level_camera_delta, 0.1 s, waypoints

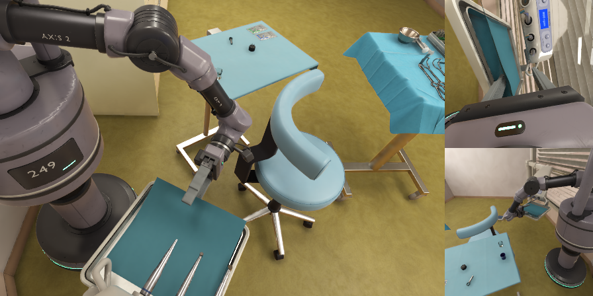R -16 599 275, -42 21 -88, -9 -98 -19, 67. Camera 665, 8 80 60, 99 -11 0

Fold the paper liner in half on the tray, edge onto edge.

R488501476501500499500
